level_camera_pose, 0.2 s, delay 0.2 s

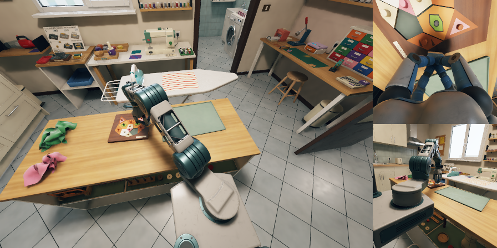R -287 676 562, 5 100 2, 84 -5 54, 7, tips 0 -13 157, 13 0 157, 0 13 157, -12 0 157. Base. Camera 752, 0 78 62, 100 0 0
R428669391505600502584495554007t500500500i500500500m500500500r500500500 B500500500

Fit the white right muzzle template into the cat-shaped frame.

R407671380505600500595495531000t500508496i485500492m500486493r515500492
